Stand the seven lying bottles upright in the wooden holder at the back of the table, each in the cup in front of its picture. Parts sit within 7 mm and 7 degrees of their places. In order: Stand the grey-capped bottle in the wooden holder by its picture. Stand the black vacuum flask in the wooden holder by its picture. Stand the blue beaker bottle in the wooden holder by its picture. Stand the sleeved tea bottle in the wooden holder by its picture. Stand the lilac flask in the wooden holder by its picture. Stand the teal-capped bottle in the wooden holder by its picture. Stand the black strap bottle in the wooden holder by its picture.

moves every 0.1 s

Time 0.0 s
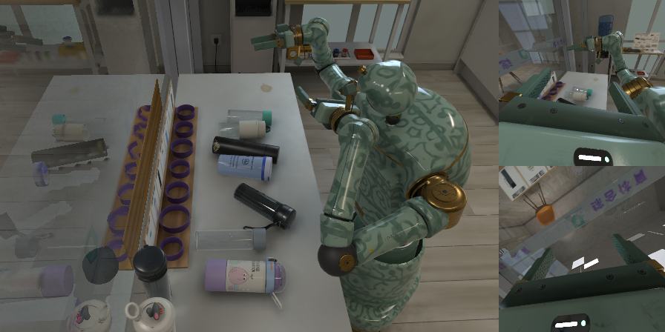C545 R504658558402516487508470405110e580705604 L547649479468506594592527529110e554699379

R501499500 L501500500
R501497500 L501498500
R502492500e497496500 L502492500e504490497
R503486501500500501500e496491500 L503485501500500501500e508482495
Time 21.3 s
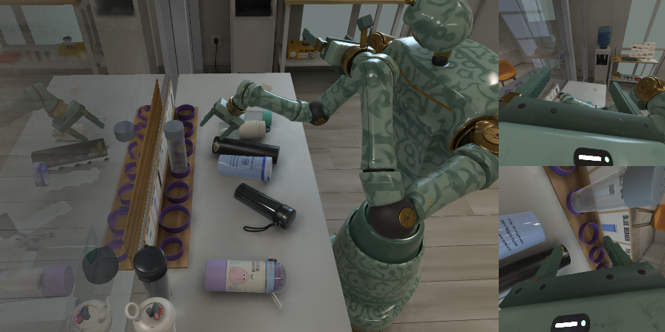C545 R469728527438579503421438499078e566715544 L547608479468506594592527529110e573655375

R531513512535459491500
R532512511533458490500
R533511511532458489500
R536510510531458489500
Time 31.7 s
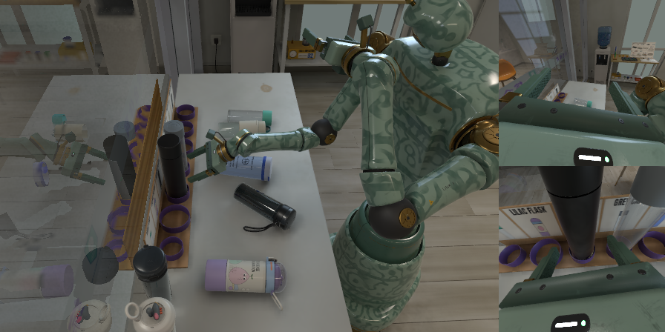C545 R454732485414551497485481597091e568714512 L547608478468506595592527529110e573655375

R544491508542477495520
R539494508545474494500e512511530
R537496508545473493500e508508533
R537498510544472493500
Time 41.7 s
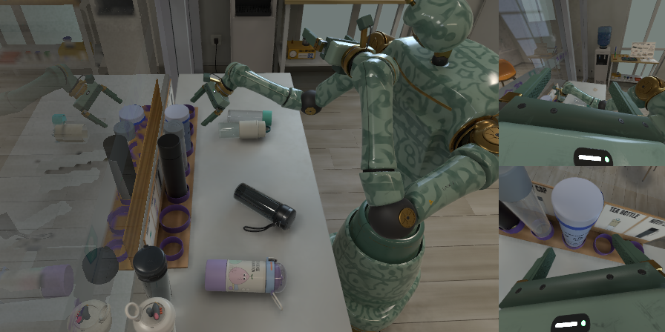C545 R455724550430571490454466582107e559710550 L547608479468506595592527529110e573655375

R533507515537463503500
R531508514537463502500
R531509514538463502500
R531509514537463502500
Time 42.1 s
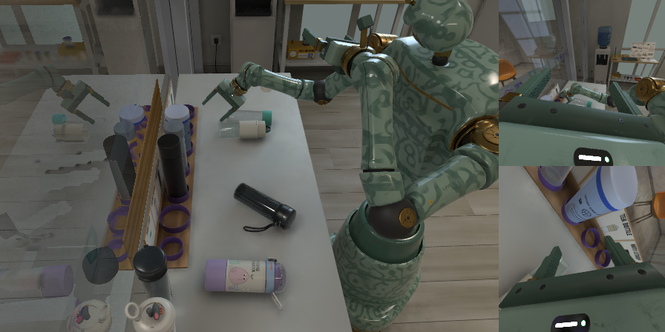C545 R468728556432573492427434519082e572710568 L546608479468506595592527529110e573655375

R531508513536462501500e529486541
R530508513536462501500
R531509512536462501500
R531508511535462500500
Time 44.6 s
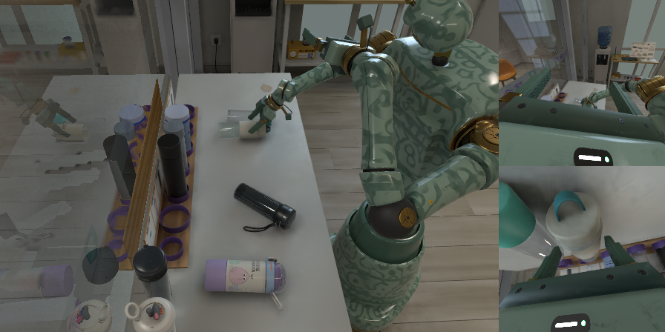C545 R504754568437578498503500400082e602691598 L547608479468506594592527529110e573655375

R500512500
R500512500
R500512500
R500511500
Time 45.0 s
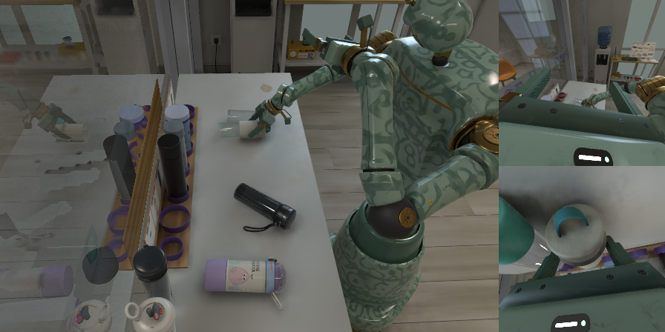C545 R503759568437578498503500400082e601694596 L547608479468506594592527529110e573655375

R501510499e502508494
R501506500
hold
hold
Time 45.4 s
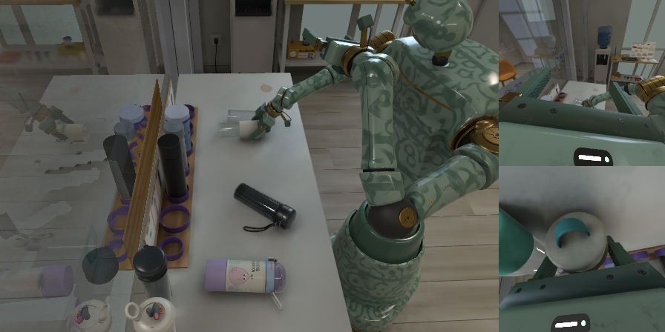C545 R503761568437578498503500400082e602696594 L547608479468506594592527529110e573655375

R500499500500500500460
R500499500500500500460
R500499500500500500490
R500499500500500500490
R500499500500500500490
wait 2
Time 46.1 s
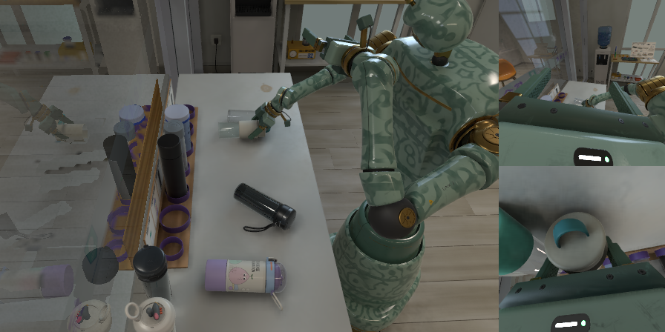C545 R503761568437578498503499400075e602696594 L546608479468506594592527529110e573655375

R500483500
R500465500
R500449500e499474517
R499440500e498471517
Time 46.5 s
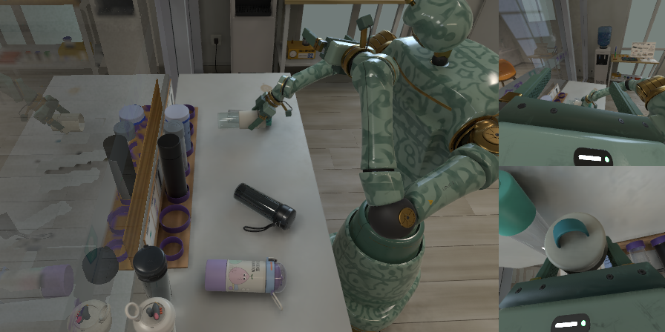C545 R503746568437578498503499400075e601689599 L546608479468506594592527529110e573655375

R496435500497503501500e496471515
R492435500494508501500e493477511
R489441500487517502500e491488505
R487448501479526503500
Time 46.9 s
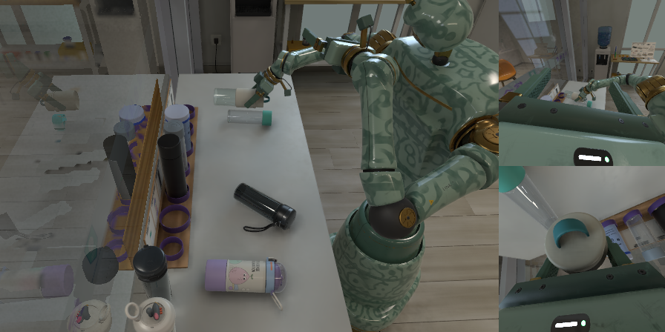C545 R500720568436577498485485402075e599679604 L546608479468506594592527529110e573655375

R486457502474531503500
R484464502472533503500
R482470502472533503500
R479473502472533504500
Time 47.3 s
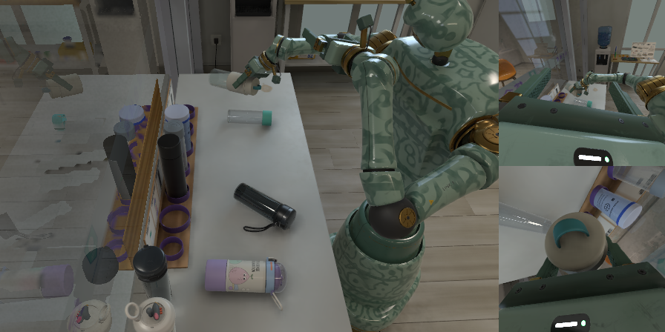C545 R492706569433574500444450434075e593679603 L546608479468506594592527529110e573655375

R476476502471533504500
R474479503471533504500e476495497
R472484503471533504500
R470488503471533505500
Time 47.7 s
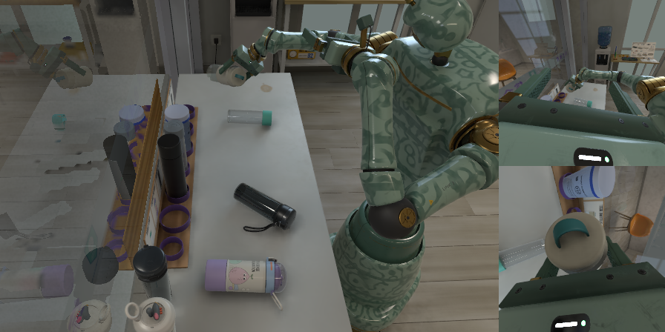C545 R480698570430572502428431494075e582676602 L546608479468506594592527529110e573655375

R469492503470532505500e476502491
R468496503469531505500e476513485
R468501503469531505500e476521480
R468505502469532505500e476526475
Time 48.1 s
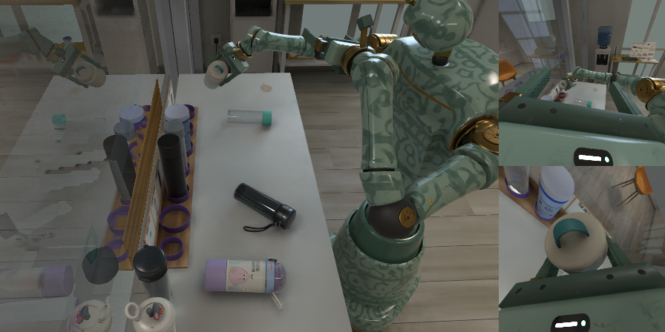C545 R467698572428569503444439556075e572679596 L546608479468506594592527529110e573655375

R470509501469531505500e477528471
R471512501469531505500
R471516502469530505500
R470522501470530506500
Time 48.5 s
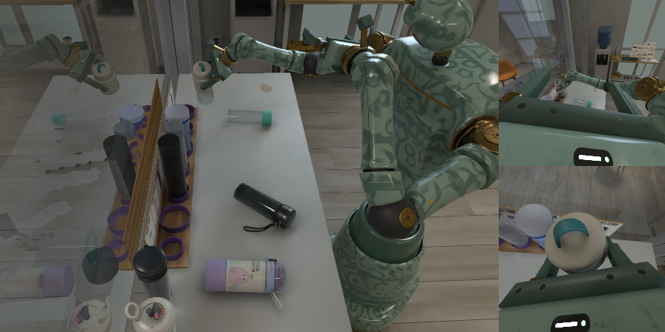C545 R453703572426567505482473594075e562690583 L546608479468506594592527529110e573655375

R468530500472527505500
R467537499476522504500
R471537499486514503500
R479532498495506502500
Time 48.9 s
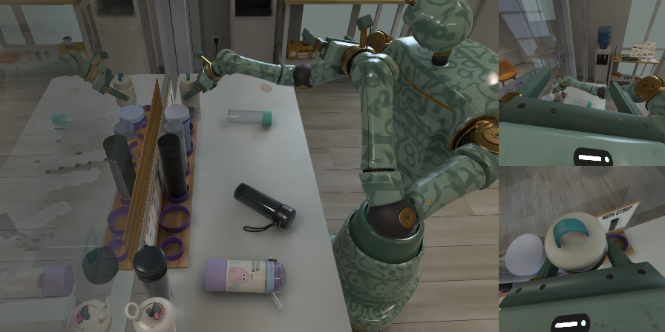C545 R440718572424565507509501600075e553695569 L546608479468506594592527530110e573655375

R490518499
R498506499500500500500
hold
hold
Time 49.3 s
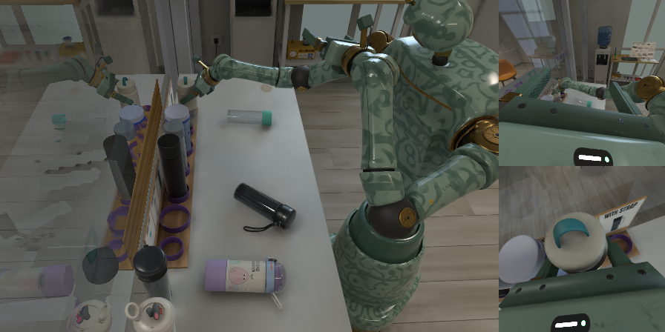C545 R438721572424565507510501599075e551695567 L546608479468506594592527529110e573655375

hold
hold
R493501499
R486503499
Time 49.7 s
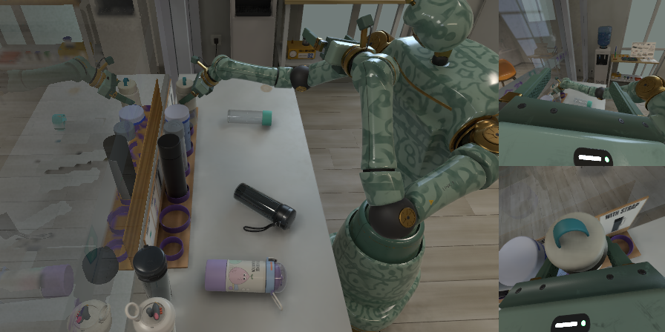C545 R436721572424565507510501600075e550694566 L547608479468506594592527529110e573655375

R483506498
R485510498
R492511500
R498511500
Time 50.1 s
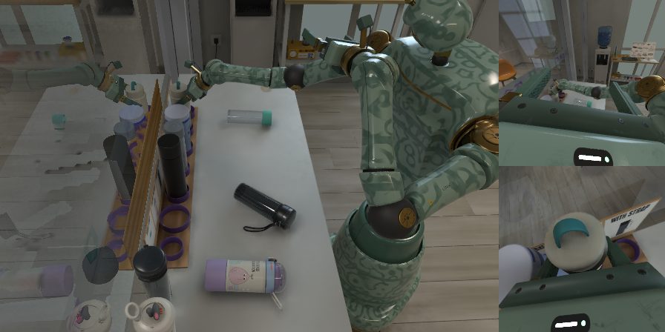C545 R431726571424565507510501600075e545690561 L546608479468506594592527529110e573655375

R500512500
R501514500
R501513500
R501512500
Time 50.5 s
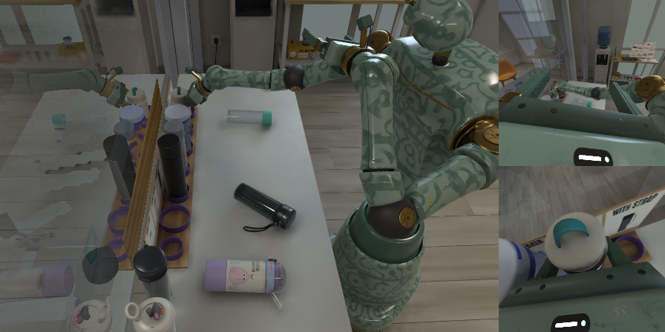C545 R431732571424565507510501600075e544690560 L546608479468506594592527529110e573655375

R501508500
R501505500
R501503499
hold
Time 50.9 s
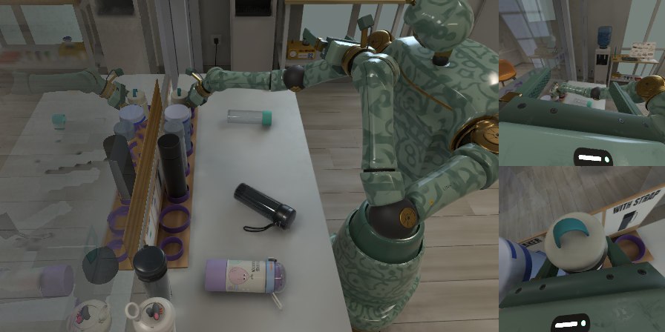C545 R431733571424564507510501599075e544690559 L547608479468506594592527529110e573655375

hold
R500500500500500500500
hold
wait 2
R501499500
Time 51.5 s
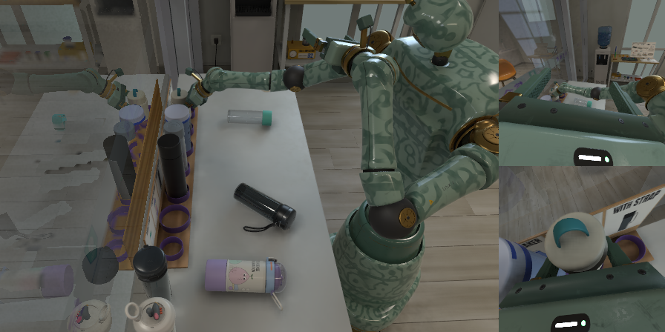C545 R430733571424565507510501599075e544690559 L547608479468506594592527529110e573655375

hold
hold
R500499500
R500499500500500500517
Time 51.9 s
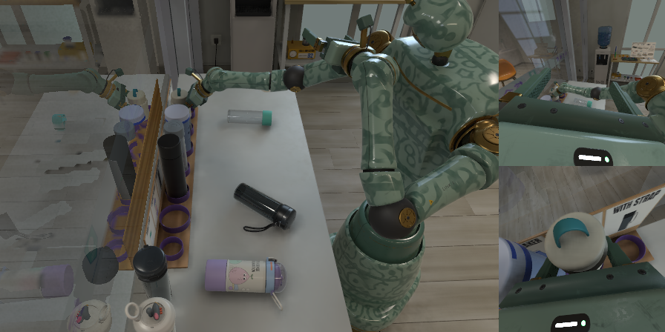C545 R430733571424565507510501599076e544690559 L546608479468506594592527529110e573655375

hold
hold
hold
R513497497 L501513489499499499500
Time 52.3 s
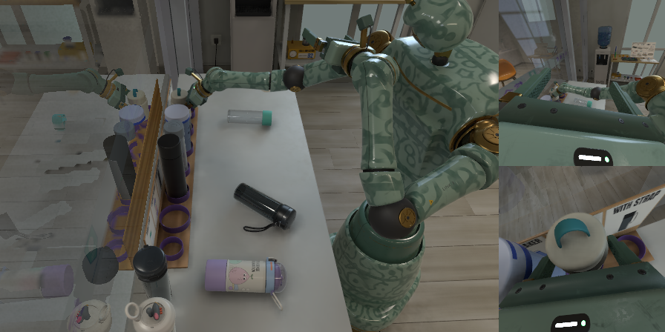C545 R431733571424565507510501599092e544690559 L546609478468506594592527529110e573655375

R528493493500499499500 L500528478499498498500
R542484485500497499500 L501541467499496498500
R548477477500494499500 L501548462499496498500
R551476470500489499500 L501552460499496497500
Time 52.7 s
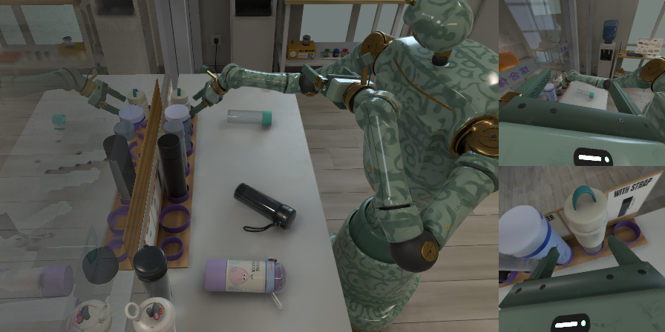C545 R449726564425566502504501600092e559701568 L546627464463509592591525534110e585668364

R550475466499484498500 L500552460500496496500
R549475463499482497500 L500552460501495496500
R548476461500481497500 L501552460502495496500
R548476460501480497500 L502553460502495496500
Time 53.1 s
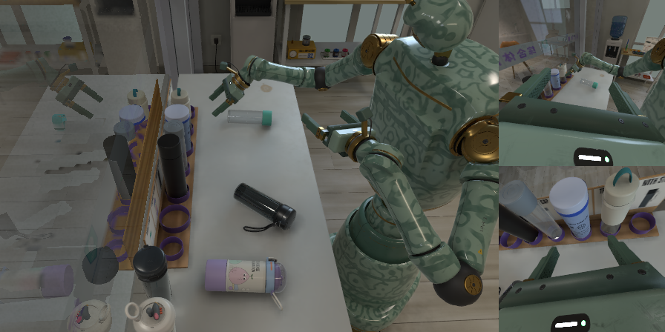C545 R470716549429568484478501598092e573702579 L547650446456509590589519541110e609682353

R549476459501481497500 L501553459503495496500
R548476460500483497500 L501552459505494496500
R546477462500485497500 L502551459506494496500
R539480470500490498500e505491511 L502551459506493495500e553517508
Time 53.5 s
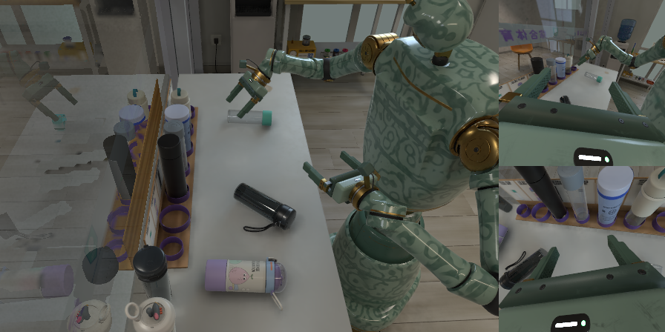C545 R490706533436571469457501590092e579697588 L548672429449505586586510550110e635690351

R530485478500495499500 L502551458506491495500e549517512
R517492487 L503551457505488494500e547513514
R506497495500499499500 L503550456504485493500
L504549454502481491500
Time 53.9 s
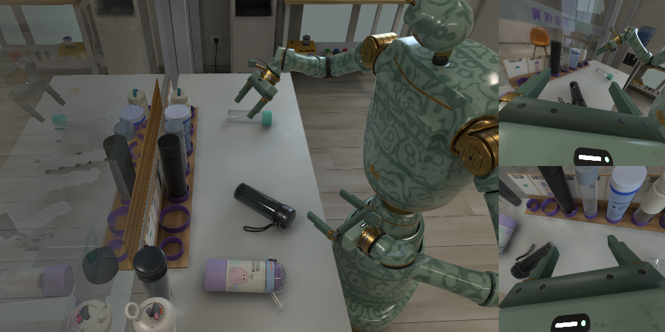C545 R496704529438571468455501589092e580696589 L550693410434505575575499566110e655696357

L505549451499478489500
L505548450494474485500
L506545450492471482500
L505532461492476484500
